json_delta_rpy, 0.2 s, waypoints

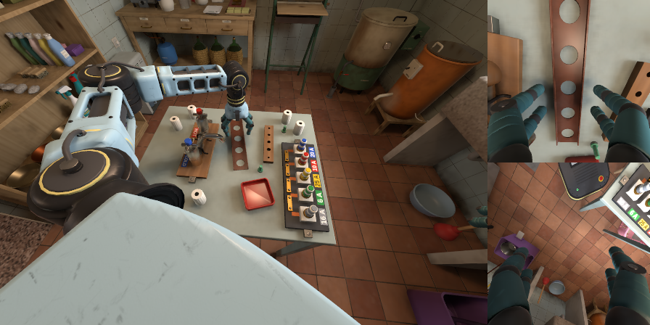R 388 -321 255, 0 0 -100, 38 93 0, 112, tips 19 -66 131, 19 66 131, -19 66 131, -19 -66 131. L 485 334 55, 0 0 -100, 66 -76 0, 69, tips 18 43 131, 19 -43 131, -19 -42 131, -19 42 131. Base. Head 35 57. Camera 110 41 543, 44 31 -84, 57 -82 0

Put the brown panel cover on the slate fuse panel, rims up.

{"right": {"position": {"x": 0.1, "y": -0.4, "z": -0.1}}, "left": {"position": {"x": -0.2, "y": 2.3, "z": -2.8}, "rotation": {"roll": 0.2, "pitch": -0.1, "yaw": 0.0}, "grip": 0.63, "thumb": {"thumb_x": 0.0, "thumb_y": 0.2, "thumb_z": 0.0}, "index": {"index_x": 0.0, "index_y": -0.5, "index_z": -0.1}, "middle": {"middle_x": 0.0, "middle_y": 0.2, "middle_z": 0.3}, "ring": {"ring_x": 0.0, "ring_y": -0.2, "ring_z": 0.1}}, "base": {"forward": -0.2, "left": 0.1, "turn_left": 0.0}}
